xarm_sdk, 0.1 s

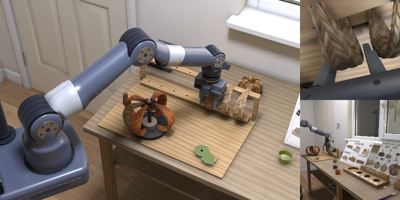R 697 68 823, 0 0 -100, 57 -82 0, 47. Base. Camera -55 -1100 2115, 29 67 -68, 91 -41 -2
arm.set_servo_cartesian([696.6, 67.9, 823.2, 180.0, -0.1, 34.8])
arm.set_gripper_position(362)
base.move(0.0, 0.0, 0.0)

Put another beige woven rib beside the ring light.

arm.set_servo_cartesian([696.7, 68.4, 820.7, 179.9, -0.2, 34.8])
